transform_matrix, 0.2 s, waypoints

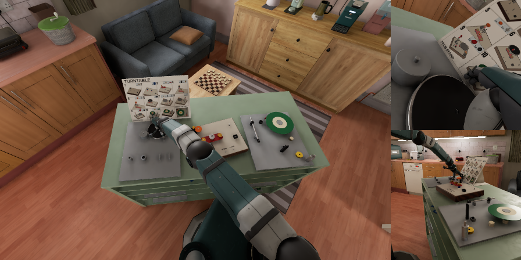R 348 711 11, -1 6 -100, 44 90 5, 96, tips 15 -36 106, 21 130 107, 4 131 108. Base. Head 32 58. Camera -2 210 903, 45 28 -85, 53 -85 0
matrix: -0.899 0.438 -0.014 0.348 0.437 0.898 0.058 0.711 0.038 0.046 -0.998 0.011; gripper: 0.096; thumb: 0.015 -0.036 0.106; index: 0.021 0.130 0.107; middle: 0.004 0.131 0.108
base: 0.000 0.000 0.000
head: 0.558 1.012

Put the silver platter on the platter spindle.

matrix: -0.899 0.438 -0.017 0.349 0.437 0.898 0.048 0.712 0.036 0.035 -0.999 0.011; thumb: 0.016 -0.036 0.106; index: 0.021 0.130 0.106; middle: 0.004 0.131 0.107
head: 0.561 1.012
